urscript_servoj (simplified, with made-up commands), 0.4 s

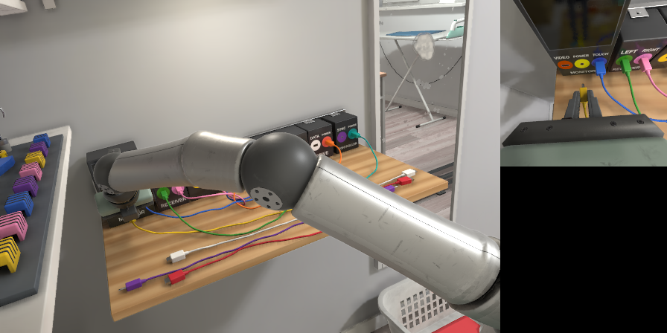R joints -36 51 -28 57 -8 43 47, 793 215 60, 63 -21 -74, -32 -95 0, 14. Torso joints 460. Base. Camera -17 473 482, 72 -57 -40, -66 -73 -15
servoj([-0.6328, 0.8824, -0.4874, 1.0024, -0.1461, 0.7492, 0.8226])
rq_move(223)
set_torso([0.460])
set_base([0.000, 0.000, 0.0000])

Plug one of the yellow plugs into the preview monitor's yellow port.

servoj([-0.6189, 0.9023, -0.4846, 0.9634, -0.1411, 0.7693, 0.8224])
rq_move(255)
set_base([0.000, 0.000, -0.0001])
